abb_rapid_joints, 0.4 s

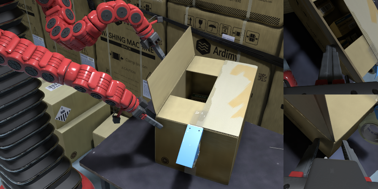R joints 7 19 -17 2 14 -12 -47, 704 187 229, 39 57 -72, 83 -56 -1, 51. L joints 27 9 -29 30 -64 -33 -154, 601 376 384, 42 33 -85, 90 -25 36, 0. Torso joints 895. Camera 1276 -585 1022, -53 63 -57, 77 63 -2
T_ROB_R: MoveAbsJ [6.8,19.4,-17.2,2.2,13.9,-12.1,-46.6], vmax, fine, tool0;
T_ROB_R: g_MoveTo 50.7;
T_ROB_L: MoveAbsJ [26.8,9.1,-28.9,29.5,-64.3,-32.6,-153.7], vmax, fine, tool0;
T_ROB_L: g_MoveTo 0.0;
Set_torso [895.0];

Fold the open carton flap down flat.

T_ROB_R: MoveAbsJ [5.5,19.6,-16.6,2.0,15.2,-11.7,-46.9], vmax, fine, tool0;
T_ROB_R: g_MoveTo 50.0;
T_ROB_L: MoveAbsJ [42.0,12.2,-28.0,20.7,-53.1,-29.1,-135.9], vmax, fine, tool0;
